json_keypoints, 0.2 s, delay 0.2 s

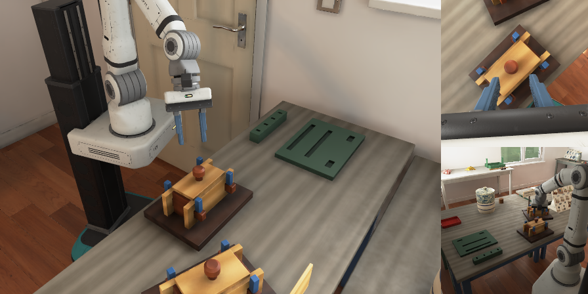R 414 -252 208, 24 -36 -90, -84 -55 0, 46. Base. Camera 740 -938 723, -28 76 -58, 94 35 0
{"arm": {"points": [386.0, -209.0, 315.9, 442.0, -233.9, 207.6, 387.0, -269.9, 207.4]}, "base": [0.0, 0.0, 0.000]}

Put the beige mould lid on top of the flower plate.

{"arm": {"points": [375.0, -202.7, 348.4, 430.7, -227.4, 240.0, 375.6, -263.3, 239.8]}}
